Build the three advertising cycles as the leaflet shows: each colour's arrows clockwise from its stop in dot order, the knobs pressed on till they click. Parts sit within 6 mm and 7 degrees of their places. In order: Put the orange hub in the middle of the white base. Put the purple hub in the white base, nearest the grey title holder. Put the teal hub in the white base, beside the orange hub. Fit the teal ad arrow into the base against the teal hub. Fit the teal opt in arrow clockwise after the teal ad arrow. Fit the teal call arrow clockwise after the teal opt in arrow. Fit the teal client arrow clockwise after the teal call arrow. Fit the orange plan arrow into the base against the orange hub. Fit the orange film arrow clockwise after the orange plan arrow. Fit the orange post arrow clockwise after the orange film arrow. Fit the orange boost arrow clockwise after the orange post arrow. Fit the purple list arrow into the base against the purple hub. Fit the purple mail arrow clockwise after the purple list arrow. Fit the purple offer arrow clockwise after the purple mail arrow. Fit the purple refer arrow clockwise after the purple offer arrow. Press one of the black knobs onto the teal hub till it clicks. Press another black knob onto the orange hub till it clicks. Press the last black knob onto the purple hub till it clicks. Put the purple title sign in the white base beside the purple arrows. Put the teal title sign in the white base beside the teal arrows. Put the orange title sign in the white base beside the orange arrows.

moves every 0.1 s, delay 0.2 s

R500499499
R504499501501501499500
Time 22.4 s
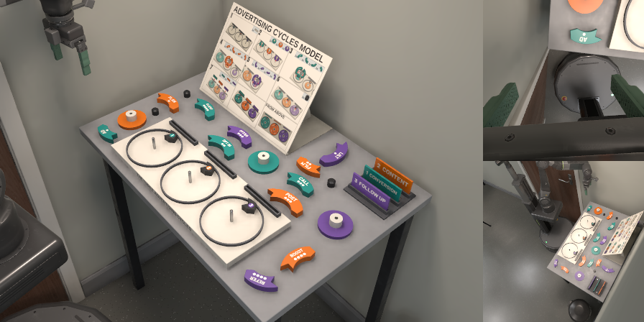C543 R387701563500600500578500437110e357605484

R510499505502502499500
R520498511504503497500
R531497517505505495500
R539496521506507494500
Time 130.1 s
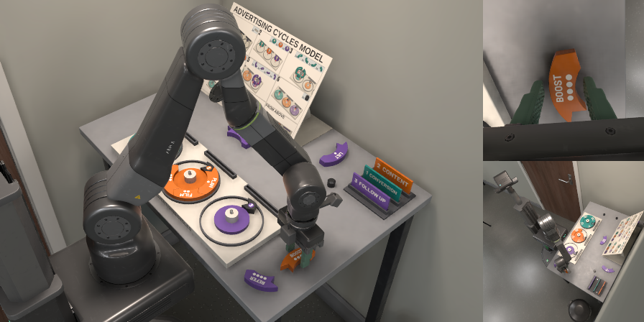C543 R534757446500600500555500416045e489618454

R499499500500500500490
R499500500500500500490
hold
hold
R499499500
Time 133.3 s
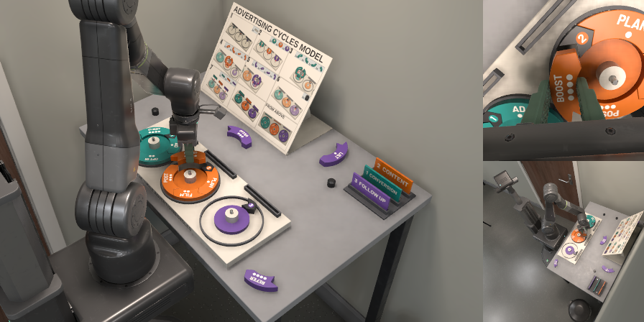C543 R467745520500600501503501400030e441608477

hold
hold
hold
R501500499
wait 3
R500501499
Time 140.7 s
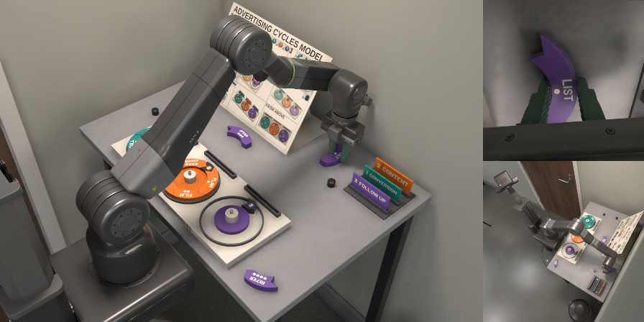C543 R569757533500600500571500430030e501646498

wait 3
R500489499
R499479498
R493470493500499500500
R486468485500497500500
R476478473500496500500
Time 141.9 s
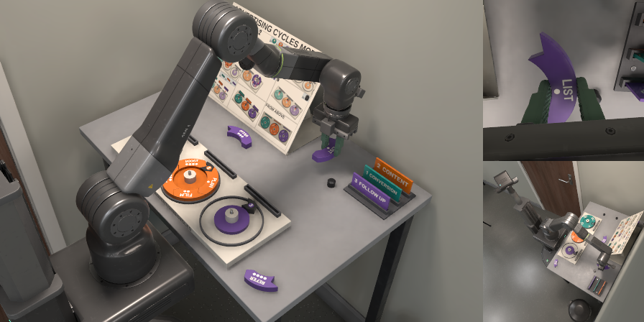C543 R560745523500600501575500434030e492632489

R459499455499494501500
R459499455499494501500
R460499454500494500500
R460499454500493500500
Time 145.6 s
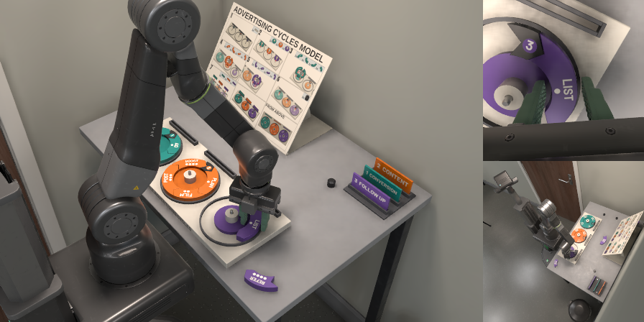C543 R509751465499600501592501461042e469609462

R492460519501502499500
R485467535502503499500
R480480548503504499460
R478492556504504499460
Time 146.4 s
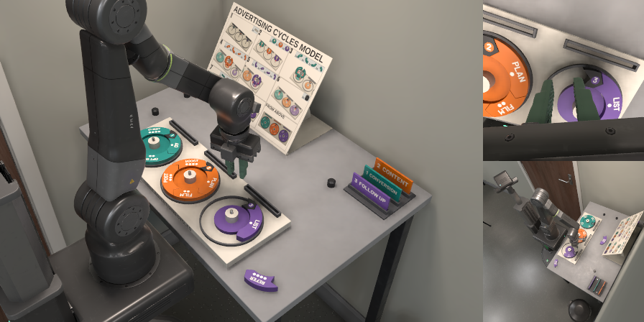C543 R498733494503600505588500453012e447604457

R478500560505504498500
R478501560504505499500
R479501561505505499500
R480500561505505498500
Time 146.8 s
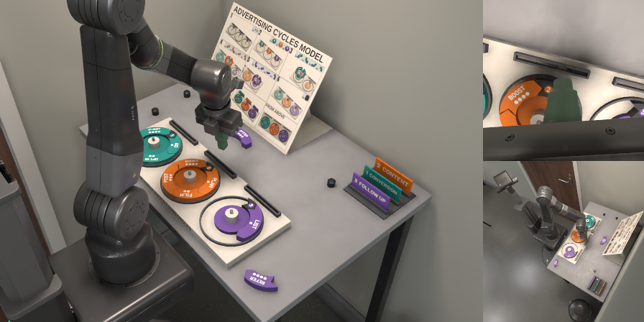C543 R488733520508599511585499448000e445605466

R480500561504505498500
R481501561504505498500
R482501561504504498500
R483501561504504498500
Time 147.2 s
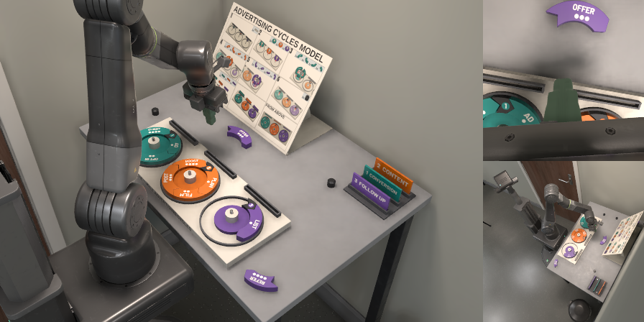C543 R479733545511598515581500441000e443608478

R484501561504505498500
R486500562504505497500
R488500562504505497500
R490500562504504497500
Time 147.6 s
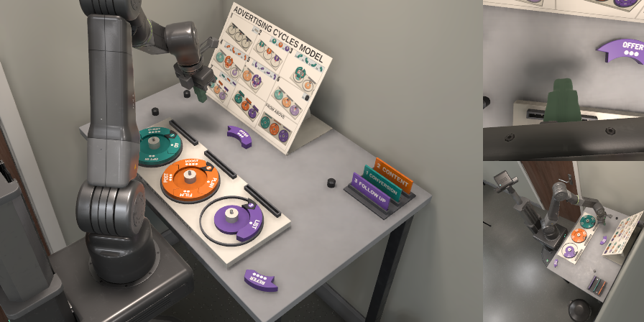C543 R472733572516597519577500436000e440615493

R492500562504504497500
R494500562504505497500
R498500561504505497500
R503499561504504497500
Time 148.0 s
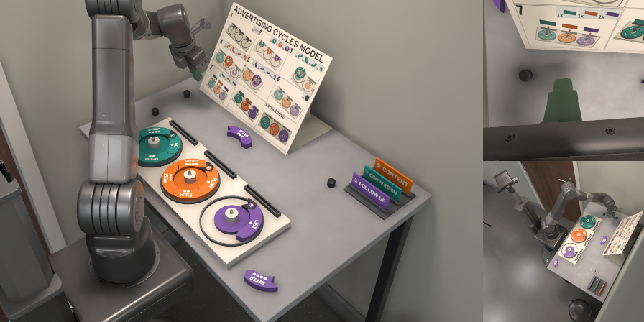C543 R468733599522595522572499431000e437625509

R509499561504504497500
R517499558504505497500
R523500551503504497500
R523499536503503498500
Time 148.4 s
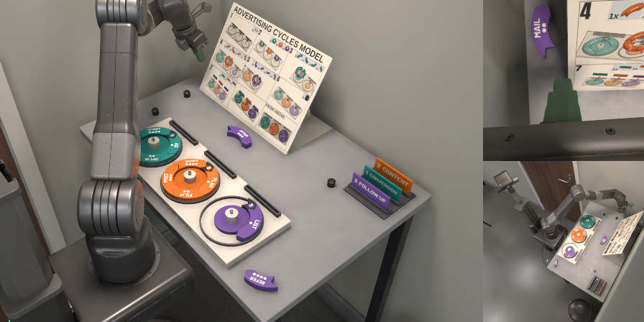C543 R470733625528593524567499426000e436640526

R518499521
R510498508502501499500
hold
R500498499
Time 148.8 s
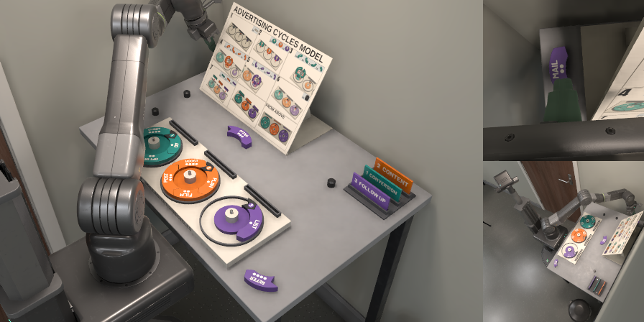C543 R479733639531592526564500423000e439656537

hold
R501499498
R503500495
R505499492
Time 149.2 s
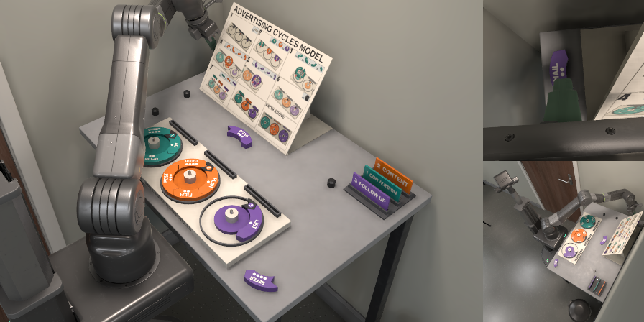C543 R479733639531591526564500423000e439657537

R507498489
R508498489
R509499488
R509499488
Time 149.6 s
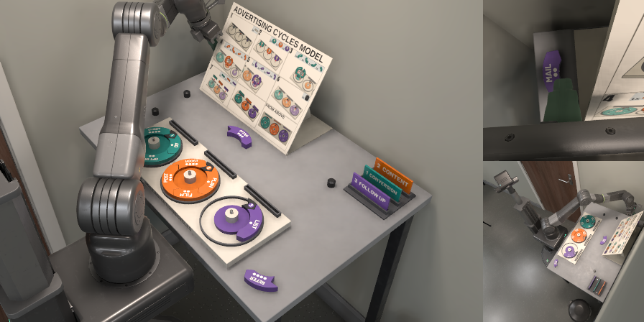C543 R481733636531591526564500423000e440655535

R509498487
R509498488
R508499489
R506499491
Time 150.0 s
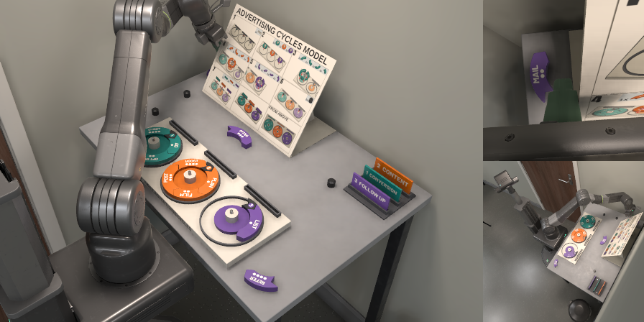C543 R485733632531591526564500423000e442651533

R504499493
R503499495
hold
hold
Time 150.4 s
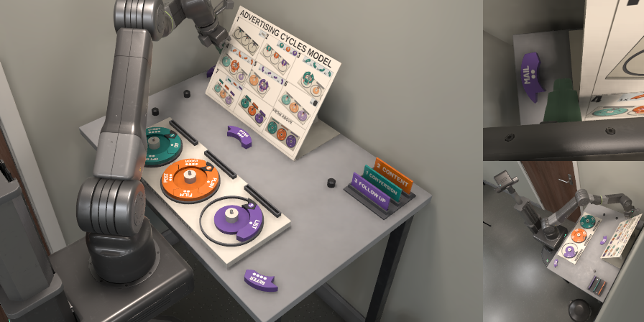C543 R487733629531591526564500423000e444648531

hold
hold
hold
R501498497
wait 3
R495499504
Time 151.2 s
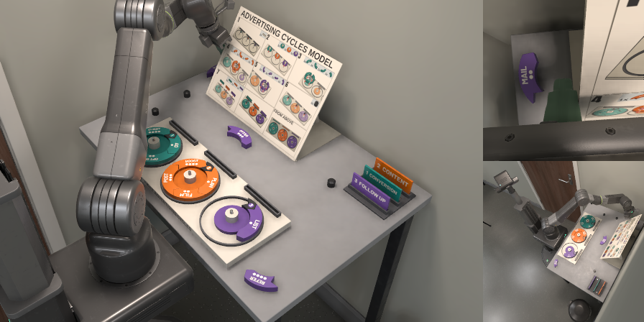C543 R488733628531591526564500423000e444647530

R490499510
R484502516499497501500
R482506519497494503540
R482512519495489505540
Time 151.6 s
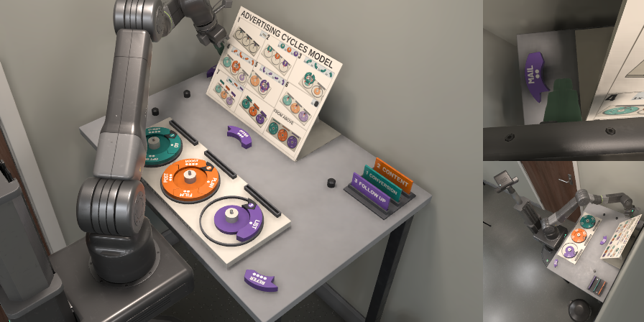C543 R485733632531591526564500423000e443649532

R484518516493484507540
R490521510491482508540
R494520505491483508540
R497515502493487506521
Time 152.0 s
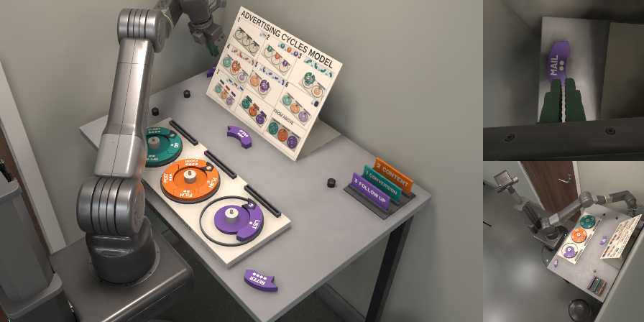C543 R478740639519596522577499436015e442660538

R499509500496491503500
R500503498498496501500
hold
hold
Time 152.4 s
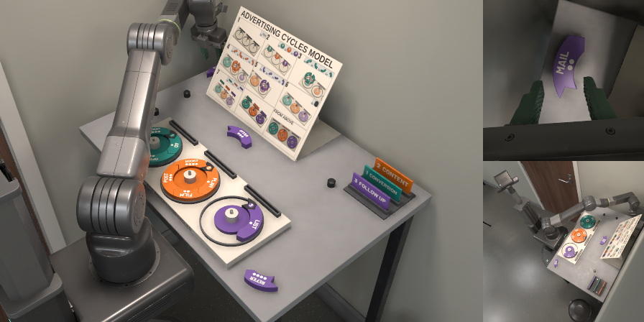C543 R477746641509598515587500451046e445673544

hold
R500505499
R500512499
R500517498
R500517499
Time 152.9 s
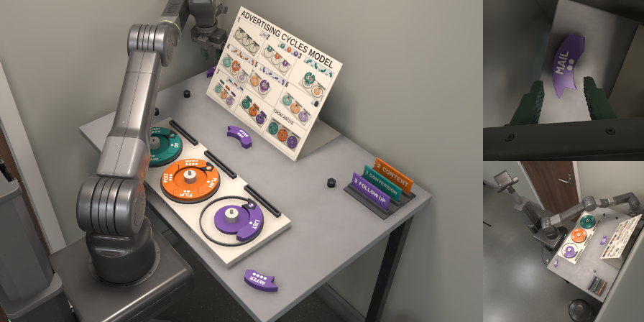C543 R477748641509598515587500450046e445674544

R500515498
R500512498
R500506498
R500502499
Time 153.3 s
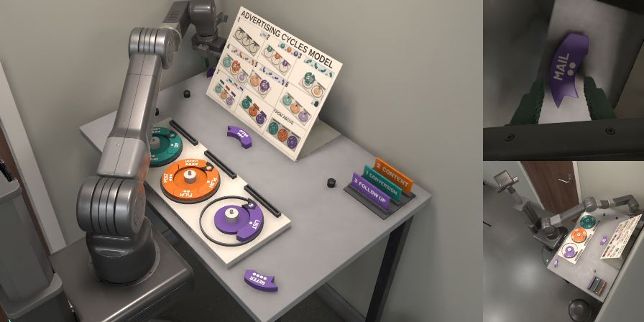C543 R477755640509598515587500450046e445676545

R500500499
hold
R500499499500500500460
R500498499500500500460
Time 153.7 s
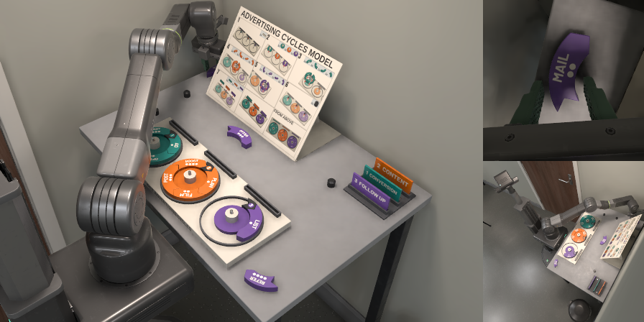C543 R477757640509598515587500450046e445677545

R500499499500500500460
hold
hold
R499498498500500500469
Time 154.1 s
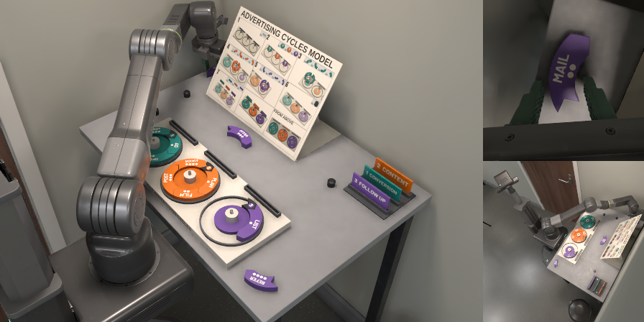C543 R477757641509598515587500450041e446678545

hold
hold
hold
hold
hold
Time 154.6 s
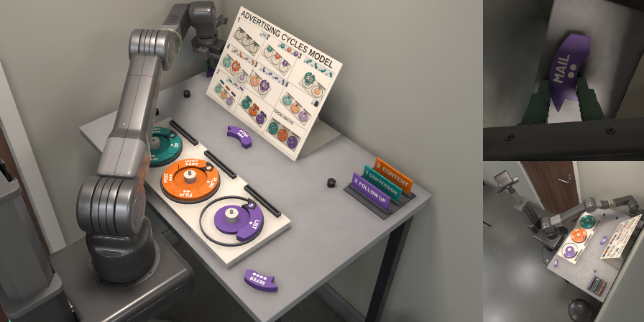C543 R477756641509599515587500450030e445678545

R500489498
R499478497
R495465491501497500500
R488459482500493500500
R481464467500489500500
R476478453500485500500
